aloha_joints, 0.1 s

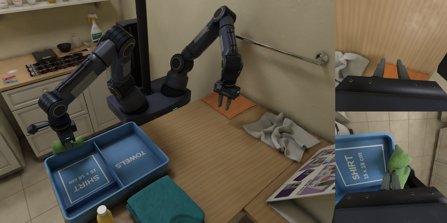R joints -12 33 -90 97 20 67 14, 247 -542 107, -17 0 -98, -98 1 17, 4. L joints 10 29 34 99 -37 69 -41, 448 145 113, 0 0 -100, -99 -17 0, 30. Torso joints 450. Base. Camera 964 -587 733, -63 48 -61, 60 80 0
[0.170, 0.506, 0.588, 1.736, -0.649, 1.205, -0.716, 0.27, -0.212, 0.577, -1.579, 1.689, 0.341, 1.162, 0.238, 0.04, 0.450, 0.000, 0.000, 0.000]

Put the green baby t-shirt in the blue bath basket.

[0.170, 0.506, 0.588, 1.736, -0.649, 1.205, -0.716, 0.27, -0.179, 0.636, -1.525, 1.628, 0.358, 1.202, 0.286, 0.02, 0.450, 0.000, 0.000, 0.000]
